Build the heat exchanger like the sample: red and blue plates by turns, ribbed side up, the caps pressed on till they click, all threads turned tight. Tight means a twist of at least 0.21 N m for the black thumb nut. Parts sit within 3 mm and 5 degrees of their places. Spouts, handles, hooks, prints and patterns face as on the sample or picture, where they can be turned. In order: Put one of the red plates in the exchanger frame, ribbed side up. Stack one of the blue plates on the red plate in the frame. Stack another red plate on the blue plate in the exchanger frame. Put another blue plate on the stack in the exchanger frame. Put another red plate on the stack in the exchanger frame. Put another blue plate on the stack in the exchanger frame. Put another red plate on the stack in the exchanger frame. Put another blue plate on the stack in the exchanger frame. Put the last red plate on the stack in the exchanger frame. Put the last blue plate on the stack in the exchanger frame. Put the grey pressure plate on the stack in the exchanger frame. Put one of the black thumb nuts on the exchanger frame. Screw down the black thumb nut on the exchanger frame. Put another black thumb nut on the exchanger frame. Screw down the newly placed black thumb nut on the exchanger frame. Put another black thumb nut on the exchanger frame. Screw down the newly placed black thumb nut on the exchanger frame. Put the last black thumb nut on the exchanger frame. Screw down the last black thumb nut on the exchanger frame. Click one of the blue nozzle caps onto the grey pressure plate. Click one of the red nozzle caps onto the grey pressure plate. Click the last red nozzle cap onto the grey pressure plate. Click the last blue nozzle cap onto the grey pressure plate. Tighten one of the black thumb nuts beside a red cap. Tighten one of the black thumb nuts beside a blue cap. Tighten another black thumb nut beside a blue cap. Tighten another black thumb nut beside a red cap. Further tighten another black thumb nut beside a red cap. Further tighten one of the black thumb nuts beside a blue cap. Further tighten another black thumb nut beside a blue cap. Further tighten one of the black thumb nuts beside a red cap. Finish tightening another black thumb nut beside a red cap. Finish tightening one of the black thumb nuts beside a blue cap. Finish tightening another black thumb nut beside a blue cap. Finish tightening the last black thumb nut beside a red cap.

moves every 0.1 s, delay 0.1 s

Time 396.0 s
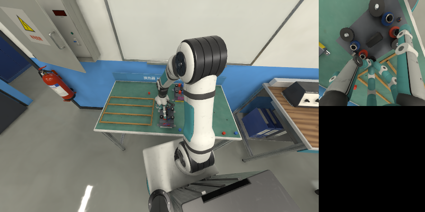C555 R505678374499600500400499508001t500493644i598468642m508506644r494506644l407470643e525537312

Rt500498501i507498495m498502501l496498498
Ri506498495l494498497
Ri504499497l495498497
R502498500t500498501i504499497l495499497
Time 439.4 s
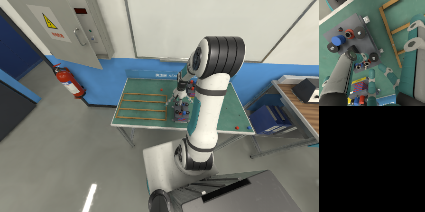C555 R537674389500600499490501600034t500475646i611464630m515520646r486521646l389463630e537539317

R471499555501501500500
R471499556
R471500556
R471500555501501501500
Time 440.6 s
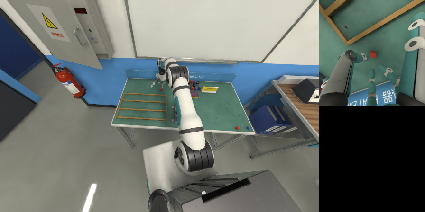C555 R506690447501600499494501600034t500475646i613463629m515520646r486521646l387464629e523587355

R501506499
hold
hold
hold
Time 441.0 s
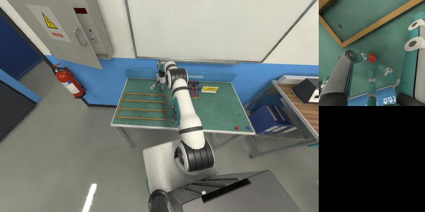C555 R506694447500600500494500600034t500475646i613463629m515520646r486521646l387464629e523589356

hold
hold
R502498499
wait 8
R500504499
R499510499
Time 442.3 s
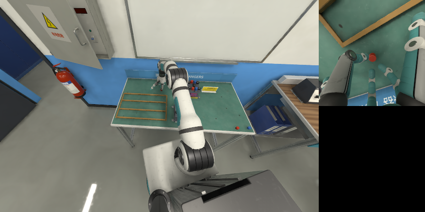C555 R506694447500600500494500600034t500475646i613463629m515520646r486521646l387464629e523589356

R499513499
R500512499501500501500
R500510499
R501507499t500501500m499499500r500499500
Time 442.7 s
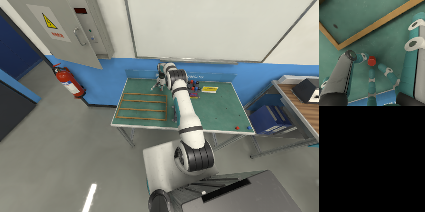C555 R506699447500600500494500600034t500475646i613463629m515520646r486521646l387464629e522592357

R501504499t500505500m497497500r502496500
hold
Rt500505500m497496500r503496500
Rt500505500m497496500r503496500
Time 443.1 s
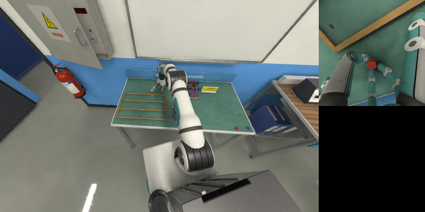C555 R506702447500600500494499600028t500478646i613463629m513518646r487518647l387464629e522593357

Rt500504500m498496500r503496500
Rt500505500m497496500r503496500
Rt500499500m500499500r502498500
Rt500511494i498501502m494492495r506492495l502500502
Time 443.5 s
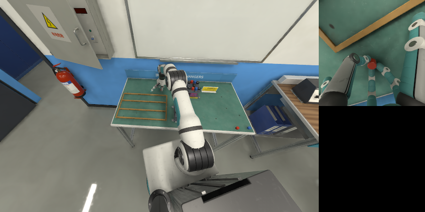C555 R506702447500600501494499600020t500482647i613463629m511515647r489515647l387464629e522593357

R500498499t500522486i495502505m488484488r512484488l504501503
R500495499t500529479i494502505m484479482r516479482l506502505
R501491499i494502505l506502505
R501487499i494502505m485478483r515479483l506502505
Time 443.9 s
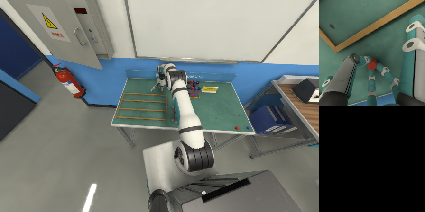C555 R506701447500600500494499600017t500484646i609465633m510514646r490513646l391465632e522592357

R501484499t500527481i494502505l506502505
R501484499i494502505l506502504
R501489500l506502504
Rl506502504
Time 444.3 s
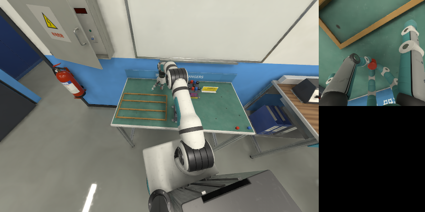C555 R506695447499600501494499600016t500485645i602467638m509514646r490513646l398467638e523589356

Rl507502504
Rl507502504
R501498498l507502504
R502493494
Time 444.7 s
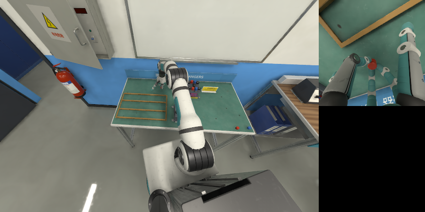C555 R506694447500600501494499600016t500485645i600468640m509514646r490513646l405469642e523589356

R505485488500501500500
R511472476500502500500
R516463465500503500500
R520461456500505500500
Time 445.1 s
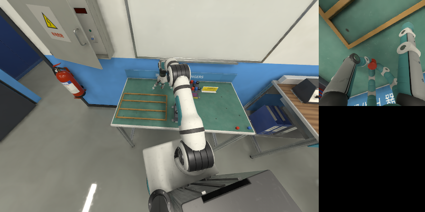C555 R508688442500600501495499600016t500485645i600468640m509514646r490513646l410471645e524579352

R523466448499506500500
R526476442499506500500
R527488439499506500500
R528496438499506500500
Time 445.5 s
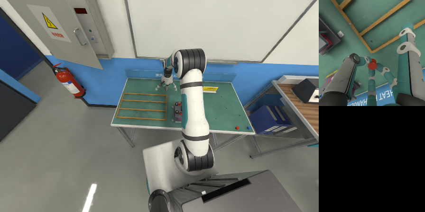C555 R518674421499600501503499600016t500485645i600468640m509514646r490513646l410471645e529555336

R527499438499506500500m486477483r516480483l501501500
R527500439499506499500
R527500439499506499500
R527499439499507500500
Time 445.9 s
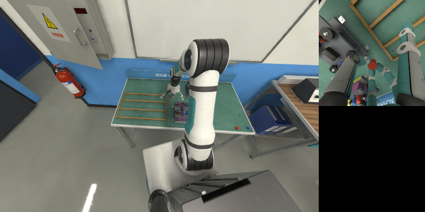C555 R529674395500600501512499599016t500485645i600468640m510514646r491513646l411471645e534541320

R526499441499507500500
R523500448499505500500
R518500459499504500500
R512501473
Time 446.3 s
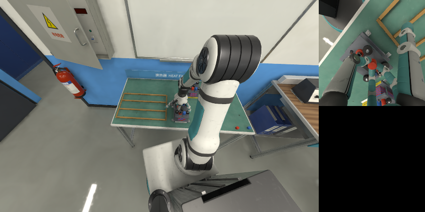C555 R540674370500600501521499598016t500485645i600468640m510514646r491513646l411471645e538533304

R506505487
R503507496
hold
R501501500500501499500t500526482m485477482
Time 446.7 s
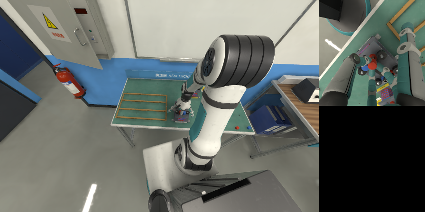C555 R543676363500600500523500597016t500485645i600468640m510514646r491513646l411471645e539532301

hold
R500499499500500500500
hold
hold
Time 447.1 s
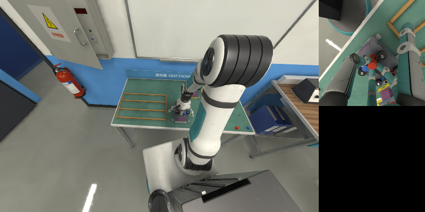C555 R543676363500600500524500597016t500485645i600468640m510514646r491513646l411471645e539532302

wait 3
R500501500
R499502501
R500502501
R500502500
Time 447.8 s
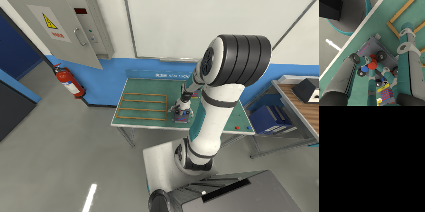C555 R543677363500600500524500597016t500485645i600468640m510514646r491513646l411471645e539532302

R501504499
R501506499
R501507499
R500507499
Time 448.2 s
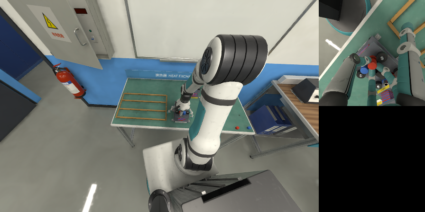C555 R543679363500600500524500597016t500485645i600468640m510514646r491513646l411471645e539533304

R500506499
R500505499
R500505499
hold
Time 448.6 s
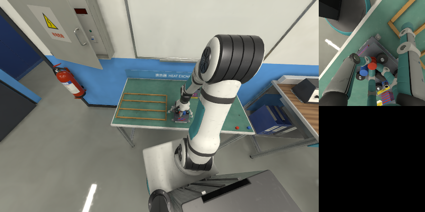C555 R543680363500600500524500597016t500485645i600468640m510514646r491513646l411471645e539534306

hold
R501502499t500514492m492488492r508489493
R501500499t500501500m500499500r500499500
R500499499t500499500m500501500r500501500
Rr500501500
R501499499t500500499m500500499r500500499
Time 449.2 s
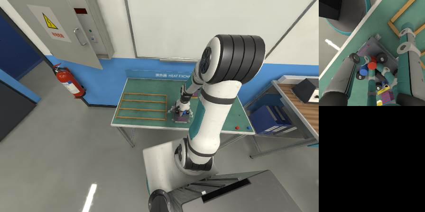C555 R543680363500600500524500597020t500482646i600468640m511515646r490514646l411471645e539533305

R501498499t500499499i501500499m501500499r500501499l498499499
R500495500t500497499m502502499r498503499
R500492501m502503500
R500489500t500498500m502502500
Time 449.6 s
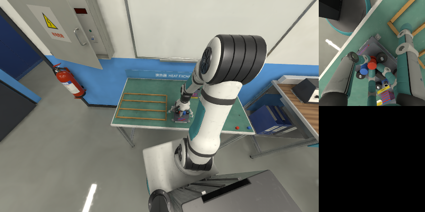C555 R543679363500600500524500597024t500480645i598468642m512516645r489516645l410471644e539533305

R500489499i505498497m501501501r499502501l490497494
R500493499t500499501i511496492r499501501l484495490
R501497500t500498501i510497493m500501501
Ri511496491l490497493
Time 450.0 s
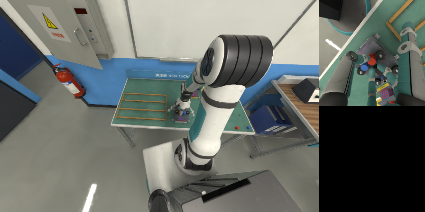C555 R543675363500600500524500597028t500478646i603467638m513518646r487518646l399467638e539532301

Rt500501500i508497493m499499500r500499500l490497493
Rt500505500m497496500r502496500
Rt500508500m495493500r505494500l495498496
Rt500510500m494491500r506492500
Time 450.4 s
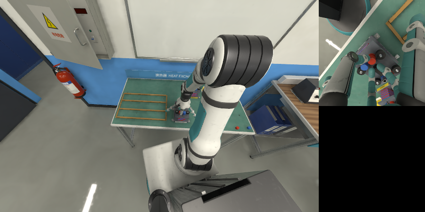C555 R543675363500600500524500597024t500480646i612463630m512517647r488516646l388464630e539532301

Rt500506497i500501500m496494497r504495497l501500501
Rt500500501i500500499m499499500r500499500l501500500
Rt500501501m499498500r501499501
Rt500504498i500499500m497497498r502497498l501500500
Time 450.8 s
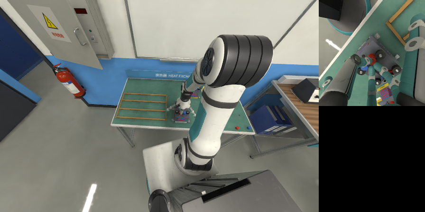C555 R543675363500600500524500597011t500487646i611464630m508511646r492511646l388464630e539532301

Rt500517489i498501502m491487491r509487491l503501503
Rt500501500i501500500m499499500r501499500l499500499
Rt500502500i499501501m498498499r503498499l500500501
Rt500496503i494502505m500502501r500503501l505502504
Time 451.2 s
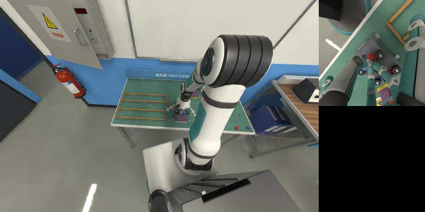C555 R543675363500600500524500597002t500493643i612464630m506506645r493507645l389464631e539532301

Rt500496503i501500499m500502502r500502502l499500499
Rt500500501i501499499m498500500r502500500
Rt500508495i499500501m494494495r506494495l498499498
Rt500499500i502499498m499500500r501500500l495498495
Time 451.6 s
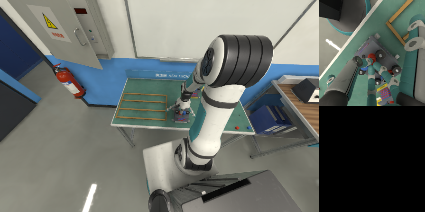C555 R543675363500600500524500597004t500491646i611464630m507508646r493509646l393465634e539532301

Rt500496502m500502501l496499497
R500501499
Rl496499496
R501503499l497499497
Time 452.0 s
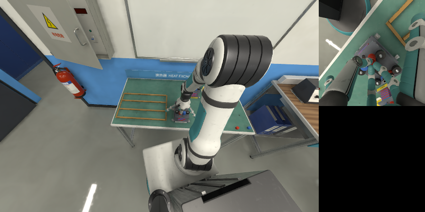C555 R543676363500600500524500597006t500489646i612463629m507508646r493509646l390465632e539532302

R501505500
R501508500
R501510499m499501501
R501512499m499502501r501501501
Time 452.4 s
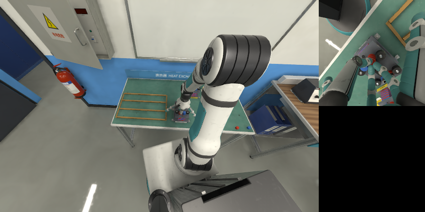C555 R543676364500600500524500597005t500489646i613463629m507508646r493508646l388464629e539532303

R501514499
hold
Rt500500501r502501501
Rm499503501
hold
Rr502502501
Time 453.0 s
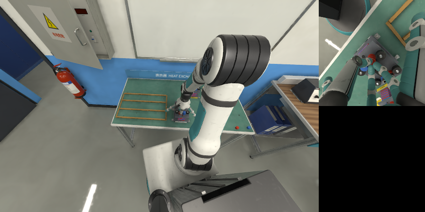C555 R543676364500600501524499597005t500489646i613463629m507508646r493508646l388464629e539532304

R501511499t500499501m499503501
R501506499t500496502m500506502r501504502
R501502500t500494502m501507502r500505502
R501497499m501508502r499506502
R501490499r499506501
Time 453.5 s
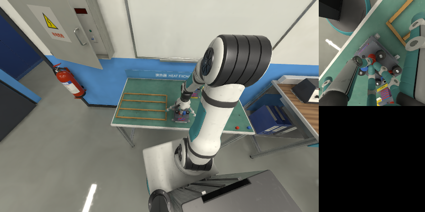C555 R543676364500600500524500597007t500488647i613463629m507509646r493509646l388464629e539532302

R503485499500501500500t500501499m500501500r499501500
R513488497500503500500t500499499m502500499r497501499
R527493494500506500500t500495499m504502499r495503499
R545497491500510500500t500491499m506505499r494507499
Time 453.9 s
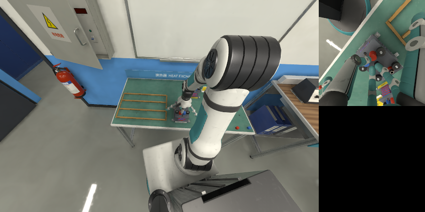C555 R545671363500600500526500597016t500485647i613463629m508514648r492513647l388464629e539531298

R559499488500513500500t500491500m506506500r495507500
R566500487500515500500
R567500486500516500500
R567500486500516499500r499501500
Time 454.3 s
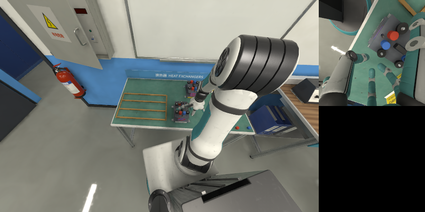C555 R568671359499600500543500590033t500475647i613463629m514520647r486520647l387464629e546531296

R567500486500515499500
R567500486500515499500
R568500486499515499500
R568500486499515499500
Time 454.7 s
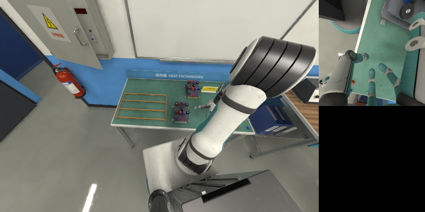C555 R597671353499600501562500578035t500474647i613463629m515521647r485521647l387464629e556533298

R567500486500516499500
R567500486500516499500
R567500486499515499500
R566504486499515499500
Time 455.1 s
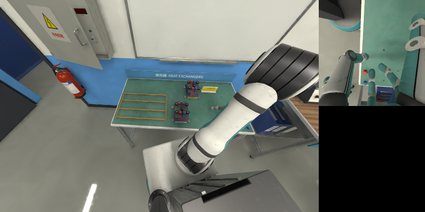C555 R626671347499600501579501561035t500474647i613463629m515521647r485521647l387464629e569538300

R564509487500515499500
R556522489500513499500
R546535491500511499500
R529542494500507498500
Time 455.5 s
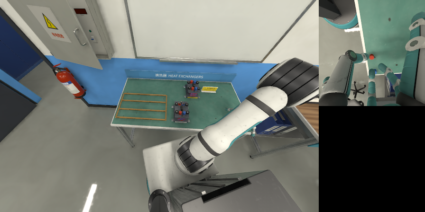C555 R653676342499600500590501543035t500474647i613463629m515521647r485521647l387464629e586548302

R514541497500503498500
R503531500
R499519500500500499500
R498508500
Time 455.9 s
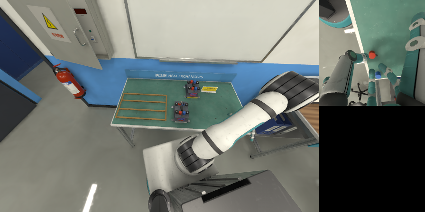C555 R661692340500600500593500537035t500474647i613463629m515521647r485521647l387464629e596559305

hold
hold
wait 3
R498499500
hold
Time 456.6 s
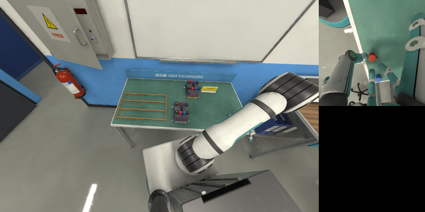C555 R661695340500600500593500537035t500474647i613463629m515521647r485521647l387464629e597560306

hold
hold
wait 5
R498504500
R498509500
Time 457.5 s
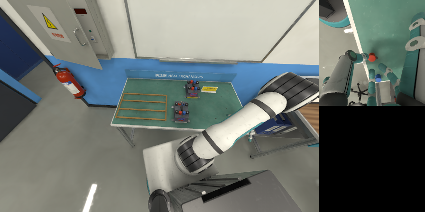C555 R661695340500600500593500537035t500474647i613463629m515521647r485521647l387464629e597560306

R498512500
R499512501
R499510500
R499507500t500503500m498498500r501498500
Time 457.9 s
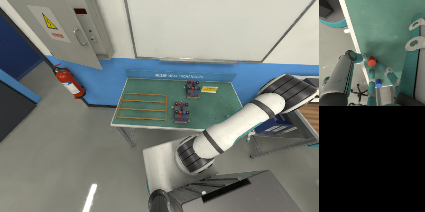C555 R660700340500600500593500537035t500474647i613463629m515521647r485521647l387464629e599563307

R499504500t500506500m496495500r503496500
R499502500r503496500
Rt500506500m496495500r503496500
Rt500506500m496495500r503496500
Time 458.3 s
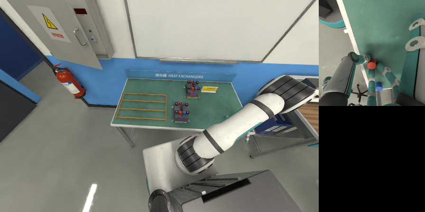C555 R660702340500600500593500537026t500480647i613463629m512517647r487517647l387464629e599564307

Rt500506500m496495500r503496500
Rt500501499m499498499r503495499
Rt500508496i499501501m496494496r504495497l501500501
Rt500519488i495502505m489485489r510487490l505501504
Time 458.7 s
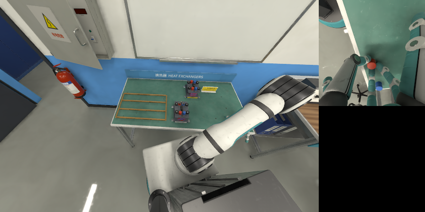C555 R660702340500600500593500537020t500482648i613463629m510514648r489514648l387464629e599564307

R499498499t500529480i494502505m484479483r515481484l506502505
R499495499t500526482i494502505m485480485r514482486l506502505
R499491500i494502505r513482486l506502505
R499487500i494502505l506502505
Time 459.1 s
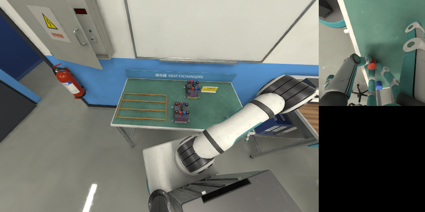C555 R660701340500600500593500537017t500485646i606466635m510513647r490514646l393465634e599563307

R499484500i494502504l506502504
R499484499i494502504l506502504
R499490499i494502504l506502504
Ri493502504r514482486l507502504
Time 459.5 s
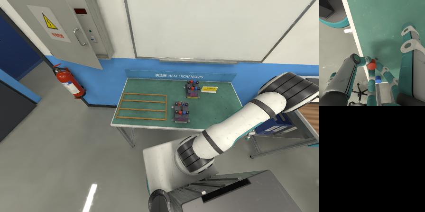C555 R660695340500600500593500537017t500485646i600468640m510513647r490514646l400468640e597560306

R500499500l507502504
hold
R498498500i496501502l504501502
R494493501500499500500
